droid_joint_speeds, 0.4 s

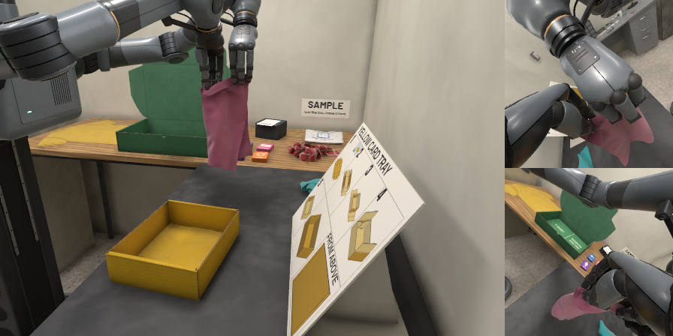R joints 88 38 -54 88 112 -76 -27, 535 87 331, -1 0 -100, -13 99 0, 0, tips 16 39 123, 24 54 125, 6 55 125, -13 49 121. L joints 79 53 -44 84 109 -84 -32, 616 98 347, 0 0 -100, -14 99 0, 0, tips 16 -37 125, 24 -53 126, 6 -52 126, -13 -47 121. Torso joints 634. Base. Camera 803 -809 444, -15 92 -35, 99 16 1

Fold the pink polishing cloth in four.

[-0.01, 0.02, 0.01, 0.01, 0.01, 0.00, -0.01, 1.00, 0.000, 0.000, 0.000, 0.000, 0.000, 0.000, 0.000, 0.000, 0.000, 0.000, 0.000, 0.000, 0.01, -0.02, -0.01, -0.01, -0.01, 0.00, 0.01, 1.00, 0.000, 0.000, 0.000, 0.000, 0.000, 0.000, 0.000, 0.000, 0.000, 0.000, 0.000, 0.000, 0.000, 0.000, 0.000, -0.146]
